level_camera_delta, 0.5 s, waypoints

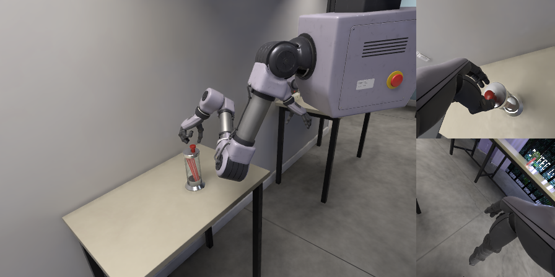R 465 629 1373, -2 100 6, 93 4 -38, 96, tips 15 -12 123, 26 105 124, 5 106 125, -16 106 122, -40 102 103. L -107 520 1036, 0 100 0, 97 0 -23, 38, tips 15 -20 124, 23 -73 125, 5 -73 125, -11 -40 66, -27 -37 60. Base. Camera 763, -3 45 89, 100 8 0

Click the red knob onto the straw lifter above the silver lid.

R500500500 L500517500500500500491t500495500i500505500m500505500r500500500l500500500
